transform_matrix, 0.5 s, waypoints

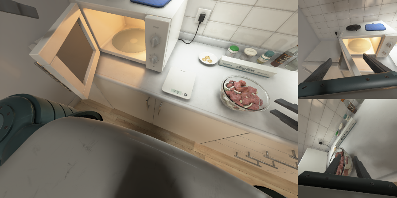R 499 -423 98, 81 38 -45, -26 -46 -85, 52. L 283 514 378, 83 17 -53, 20 -98 -1, 128. Camera 112 26 494, 45 19 -87, 39 -92 0
right matrix: 0.531 -0.258 0.807 0.499 -0.802 -0.461 0.380 -0.423 0.274 -0.849 -0.452 0.098; gripper: 0.052
left matrix: 0.519 0.196 0.832 0.283 0.095 -0.980 0.172 0.514 0.849 -0.010 -0.528 0.378; gripper: 0.128

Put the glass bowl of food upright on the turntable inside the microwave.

right matrix: 0.488 -0.285 0.825 0.514 -0.829 -0.447 0.336 -0.409 0.273 -0.848 -0.454 0.088
left matrix: 0.518 0.197 0.832 0.283 0.095 -0.980 0.172 0.514 0.850 -0.010 -0.527 0.378
